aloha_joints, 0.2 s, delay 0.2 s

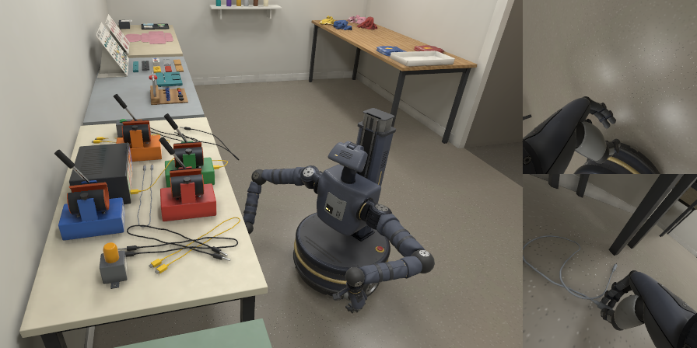R joints 57 64 -111 88 -148 68 -28, 402 -528 49, 10 -6 -99, 0 -100 6, 5, tips 15 35 125, 23 55 126, 6 55 126, -10 40 59, -21 39 54. L joints 99 70 -99 96 -78 103 -66, 440 371 378, -24 -63 -74, 14 -78 62, 28, tips 15 -26 124, 24 -69 125, 7 -68 125, -10 -40 66, -22 -39 59. Torso joints 74. Base. Camera 1494 999 1711, -56 -65 -52, -77 64 4
[1.729, 1.229, -1.721, 1.681, -1.363, 1.795, -1.148, 0.29, 0.015, -0.026, 0.124, 0.024, -0.069, 0.125, 0.007, -0.068, 0.125, -0.010, -0.040, 0.066, -0.022, -0.039, 0.059, 0.991, 1.113, -1.944, 1.539, -2.578, 1.183, -0.487, 0.05, 0.015, 0.035, 0.125, 0.023, 0.055, 0.126, 0.006, 0.055, 0.126, -0.010, 0.040, 0.059, -0.021, 0.039, 0.054, 0.074, 0.000, 0.000, 0.000]

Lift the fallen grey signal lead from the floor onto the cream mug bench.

[1.729, 1.229, -1.721, 1.681, -1.363, 1.795, -1.148, 0.29, 0.014, -0.025, 0.124, 0.024, -0.069, 0.125, 0.007, -0.069, 0.125, -0.010, -0.040, 0.066, -0.021, -0.039, 0.059, 1.035, 1.304, -1.918, 1.793, -2.553, 1.304, -0.457, 0.00, 0.017, 0.057, 0.116, 0.021, 0.045, 0.122, 0.005, 0.044, 0.121, -0.010, 0.041, 0.057, -0.021, 0.040, 0.052, 0.074, 0.000, 0.000, -0.001]
